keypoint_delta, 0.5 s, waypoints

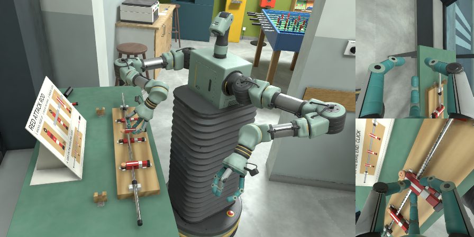R -172 776 1134, -52 85 -7, 84 53 13, 26, tips 0 -18 143, 21 8 145, -21 9 145. L 197 733 695, -44 70 -56, -43 -72 -55, 49, tips 0 32 147, 28 -16 147, -28 -16 147. Base. Camera 1695, 3 53 85, 100 -6 0

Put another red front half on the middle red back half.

R502500494513507492488491491t500499501i493499497m507499497 L500500500498496498502502503t500500500i501500500m499500500 B500500500
